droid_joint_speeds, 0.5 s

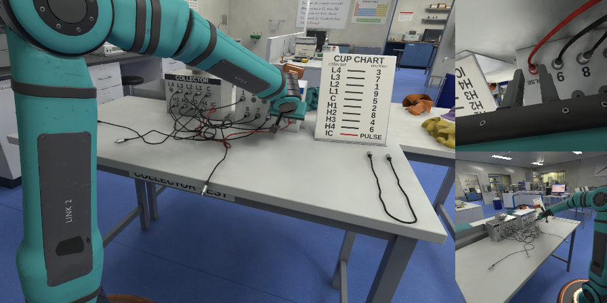R joints 31 4 110 54 26 -67, 759 -329 62, 80 -7 -60, 9 100 0, 23. Camera -182 -386 364, 86 26 -43, 30 -95 3

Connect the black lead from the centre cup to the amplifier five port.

[-0.14, -0.14, -0.06, -1.57, -0.02, 1.95, 0.75]
